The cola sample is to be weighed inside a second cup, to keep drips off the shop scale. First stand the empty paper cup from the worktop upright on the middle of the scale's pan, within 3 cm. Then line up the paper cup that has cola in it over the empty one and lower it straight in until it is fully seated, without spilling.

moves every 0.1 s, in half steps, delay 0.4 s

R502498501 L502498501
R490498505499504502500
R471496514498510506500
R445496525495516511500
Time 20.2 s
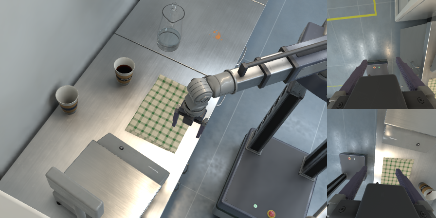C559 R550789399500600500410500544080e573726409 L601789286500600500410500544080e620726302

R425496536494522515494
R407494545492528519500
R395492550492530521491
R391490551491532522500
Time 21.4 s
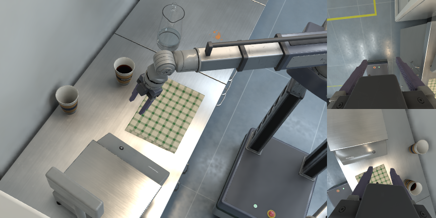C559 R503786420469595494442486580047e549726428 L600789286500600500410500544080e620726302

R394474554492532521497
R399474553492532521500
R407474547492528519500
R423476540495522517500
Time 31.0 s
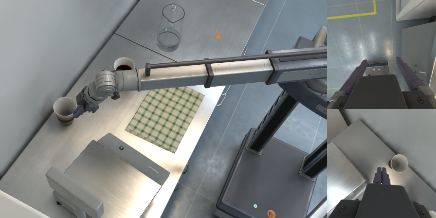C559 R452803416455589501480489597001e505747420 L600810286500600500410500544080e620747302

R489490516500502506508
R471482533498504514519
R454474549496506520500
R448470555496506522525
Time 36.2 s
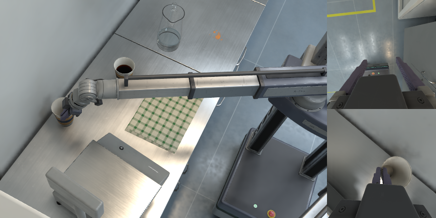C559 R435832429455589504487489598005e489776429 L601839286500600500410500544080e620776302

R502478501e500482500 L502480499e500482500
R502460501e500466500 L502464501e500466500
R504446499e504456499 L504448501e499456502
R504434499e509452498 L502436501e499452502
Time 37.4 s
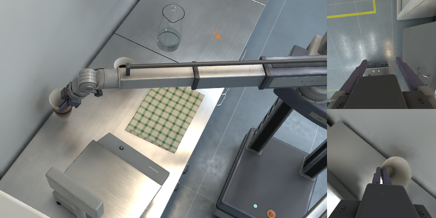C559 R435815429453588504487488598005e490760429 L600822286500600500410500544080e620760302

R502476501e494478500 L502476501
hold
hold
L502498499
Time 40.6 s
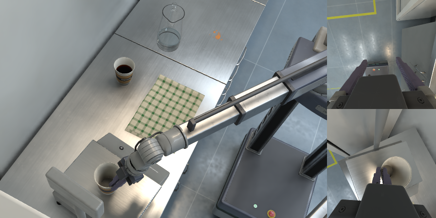C559 R490804350457589486449489585005e539748372 L600810286500600500410500544080e620748302

hold
R504498501 L504500501
R504500501
R502502501 L502504501
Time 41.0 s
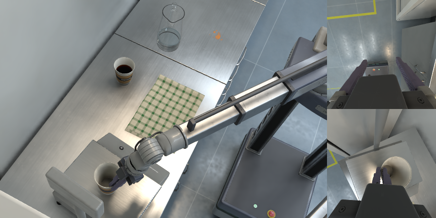C559 R490804350457589486449489585005e539748372 L601810286500600500410500544080e620748302

R502504501 L502504501
R502506501 L502506501
R504504501 L504506501
R504506501 L504506501
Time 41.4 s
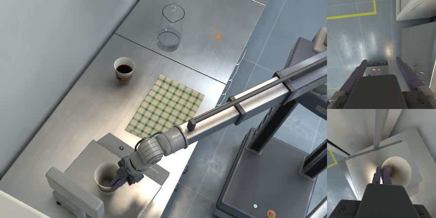C559 R490804351457589486449489585005e539748372 L601811286500600500410500544080e620748302

R504506499 L502508501
R502506499 L502508501
R502496501e498496501 L502494501e500496500
hold
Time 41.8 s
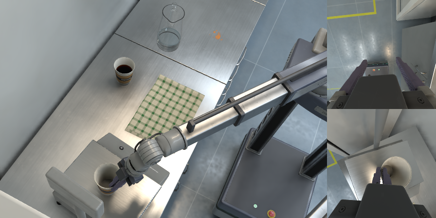C559 R490806351457589486449489585005e539750372 L601813286500600500410500544080e620750302

hold
hold
hold
R504496501500500500521
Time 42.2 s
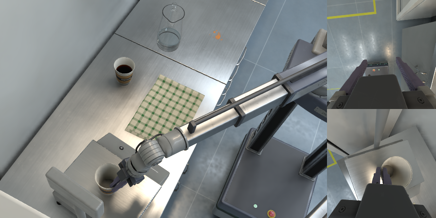C559 R490806351457589486449488585005e539751372 L601813286500600500410500544080e620751302

hold
hold
hold
hold
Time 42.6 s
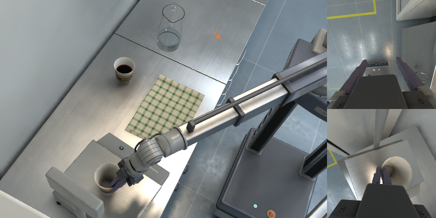C559 R490806351457589486449489585005e539750372 L601813286500600500410500544080e620750302

hold
hold
hold
R502490501498500506500
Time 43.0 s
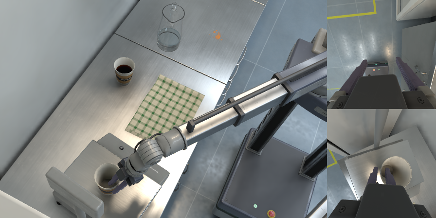C559 R490806351457589486449489585024e539750372 L601813286500600500410500544080e620750302

R502480501492498514500
R504470501487498521500
R504464501486496525500
R503468509490498520500
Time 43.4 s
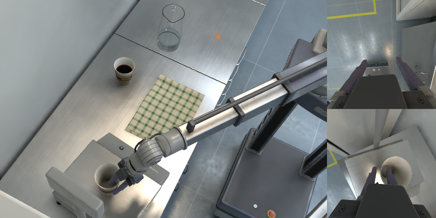C559 R490806351457589486449489585026e539750372 L601813286500600500410500544080e620750302

R502480528494498513500
R504492551
R502496576 L502498501
R503496595
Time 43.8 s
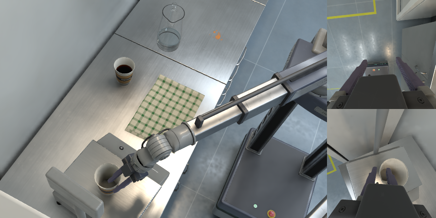C559 R490801351445581478449489585026e545750376 L601813286500600500410500544080e620750302

R504496606
R505498610500504500500
R504500614501512498500
R505500616501518498500
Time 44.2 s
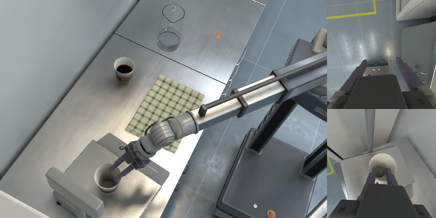C559 R490800363443579477449488585026e548750386 L601813286500600500410500544080e620750302

R505500616501522498500
R503500616501522496500
R503502616501522496500
R504502614501520496500
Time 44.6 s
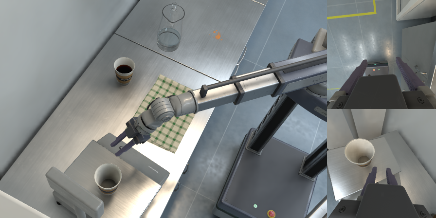C559 R489800385443579480453489588026e549750404 L601813286500600500410500544080e620750302

R506500614501520498500
R506500614501520498500
R504500614501522498500
R504500614503522497500
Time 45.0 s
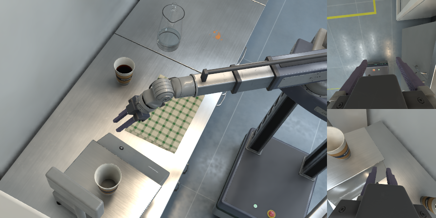C559 R489801409442581488467490594026e550750420 L601813286500600500410500544080e620750302

R505500616503522497500
R506500614501520498500
R506500614501520498500
R504500614501520498500
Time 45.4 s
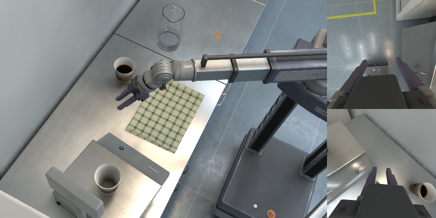C559 R489802432443582497480490598026e550750435 L601813286500600500410500544080e620750302

R504500614501522496500
R504500612503522497500
R505500604502520499500
R505498587501516498500
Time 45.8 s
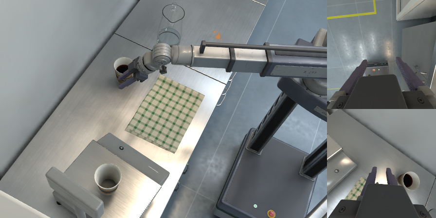C559 R489802456444583505494490599026e550750451 L601813286500600500410500544080e620750302

R505498566501512498500
R505496541
R503496518502504501500
hold
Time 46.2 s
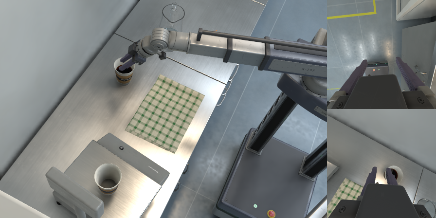C559 R489803478447584514508489599026e548750465 L601813286500600500410500544080e620750302

hold
R502496501500500500500
R502498501
R502504501e498508501 L502506499e500508500
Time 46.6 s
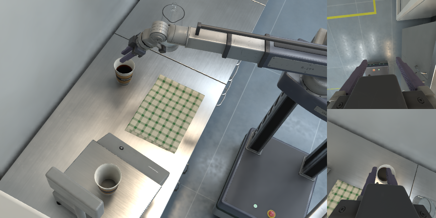C559 R490803485449584516513488599026e547750472 L601813286500600500410500544080e620750302

R502518499e500522500 L502520499e500522500
R502536499e498536501 L502538499e500536500
R501550498e493546502 L502552501e500546500
R501560498e489548503 L502560501e500548500
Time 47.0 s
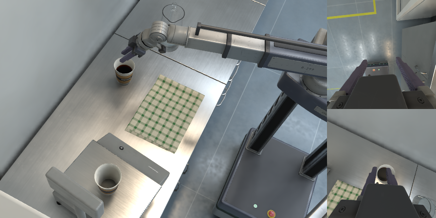C559 R490803485449584517513488599026e547750471 L601813286500600500410500544080e620750302

R502556499e493548502 L502558501e500548500
R504552499e498546501 L502558499e500546500
R504552501e499548502 L502558499e498548499
R502548501e499546502 L502556499e498546499
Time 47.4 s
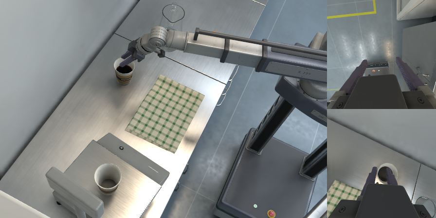C559 R489811485449585516513489599026e547757471 L601821286500600500410500544080e620757302

R500540500e504546499 L502546501e498546499
R502522499e505530497 L502528501e500530500
hold
hold
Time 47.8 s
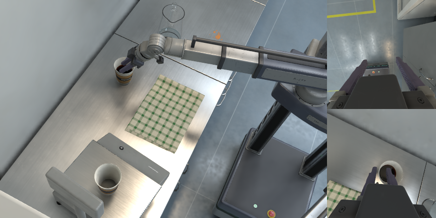C559 R490822485450585516512489599026e546767472 L601831286500600500410500544080e620767302

hold
hold
hold
R502504501e498506501 L501504498e498506499
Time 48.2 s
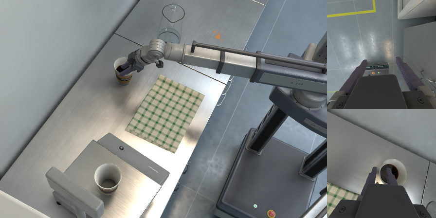C559 R490826485449584517513488599026e547773471 L601836286500600500410500544080e620773302

R502516501e498520501 L502518499e498520499
R501530498e499534502 L502532499e500534500
R501536498e500538500 L502538501e500538500
R502526499e500530500 L500528500e500530500
